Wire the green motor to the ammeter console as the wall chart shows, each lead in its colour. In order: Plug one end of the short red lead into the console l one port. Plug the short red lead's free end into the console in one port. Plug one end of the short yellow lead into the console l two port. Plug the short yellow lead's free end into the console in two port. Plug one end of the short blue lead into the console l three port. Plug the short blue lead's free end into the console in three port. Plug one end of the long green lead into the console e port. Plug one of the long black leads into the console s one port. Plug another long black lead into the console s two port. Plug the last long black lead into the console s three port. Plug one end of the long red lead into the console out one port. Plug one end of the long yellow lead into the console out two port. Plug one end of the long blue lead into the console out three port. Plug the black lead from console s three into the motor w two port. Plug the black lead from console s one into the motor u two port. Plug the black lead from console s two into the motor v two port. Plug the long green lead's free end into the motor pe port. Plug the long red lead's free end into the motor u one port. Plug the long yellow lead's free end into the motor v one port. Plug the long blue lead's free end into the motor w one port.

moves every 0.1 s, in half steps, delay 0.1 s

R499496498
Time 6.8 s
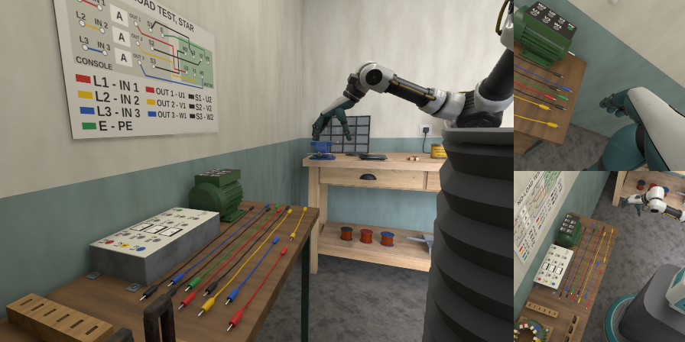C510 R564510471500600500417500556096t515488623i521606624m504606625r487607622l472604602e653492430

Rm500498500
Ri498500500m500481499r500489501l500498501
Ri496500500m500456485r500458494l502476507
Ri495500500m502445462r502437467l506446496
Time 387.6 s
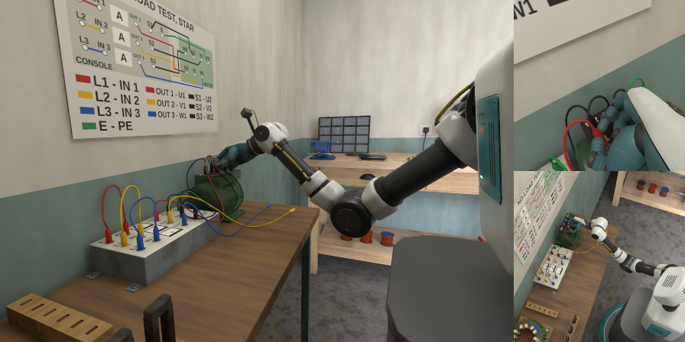C510 R465532452425560472462496593001t518534606i519556608m507545563r489543556l478542551e559551397

R512502501t501510495i502491495
R512504501501500496500t500512494i502489494
R506506500t500514493i502488493
Rt500515492i502487492
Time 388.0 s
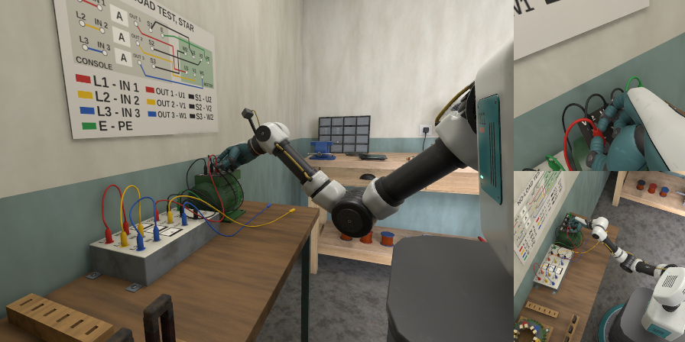C510 R467533453426561472462497593001t519534606i519556608m507545563r489543556l478542551e560551398

Rt501517491i503485491
hold
hold
hold
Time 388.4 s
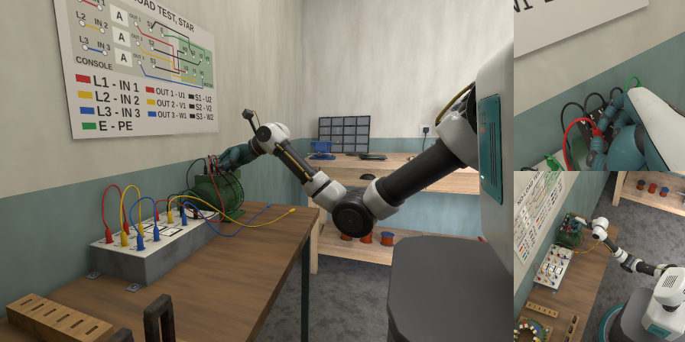C510 R467533453426562472462497592001t519535606i519556608m507545563r489543556l478542551e560552398

hold
hold
hold
R501504496t501519488i503482488
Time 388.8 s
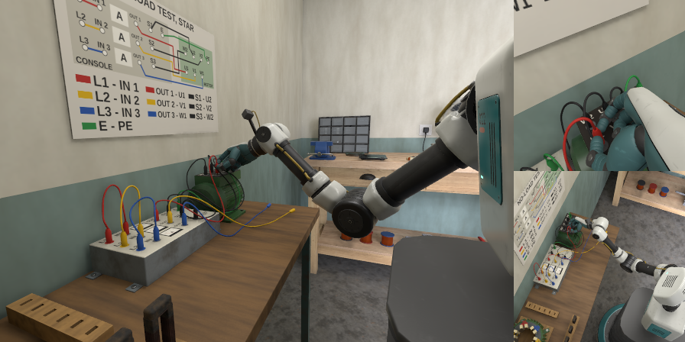C510 R467533453427562472462497593001t519535607i519556608m507545563r489543556l478542551e560552398

R501510496t502523485i504479484
R501514496
R501518496t502524484
hold
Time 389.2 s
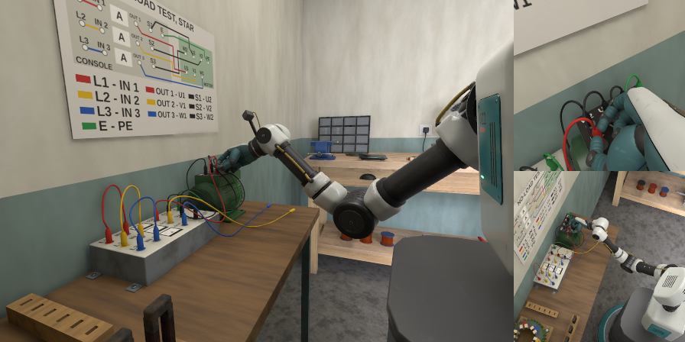C510 R467534453426562472462496592001t520535607i519556608m507545563r489543556l478542551e561552398

R501514496
R501512496
hold
hold
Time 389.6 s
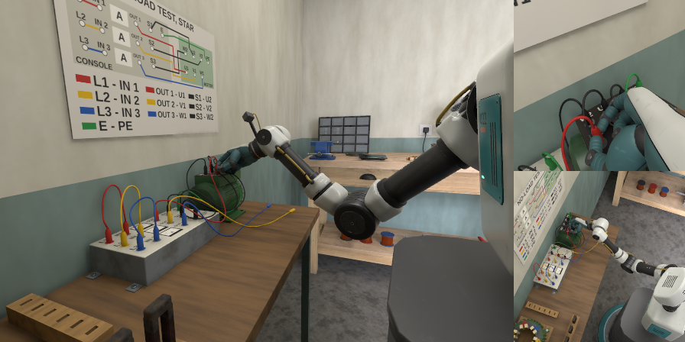C510 R467535453426562473462496592001t520535607i519556608m507545563r489543556l478542551e561553397

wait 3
R501508496t500522486i504480486m500499501r501500501l500500501
R501504496t499513492i502490492m500499505r500500503
R501498496t498502498i500501498m500497508r501498507l501498505
R500492498t498497500i499505499m500499507r500498506l501497507
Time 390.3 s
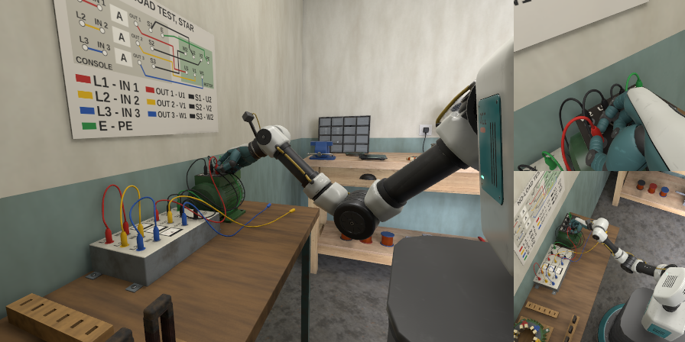C510 R467535453427562472462496592000t520535607i519556608m507544566r490542557l478542552e561553397

R499486498t498496500i499506500m500500506r500499506l501498506
R497480495i499505500m500500502r500500504l501499504
R496476493i499502500m500500502r500500505
R496472493t500505500i500495500m500500502
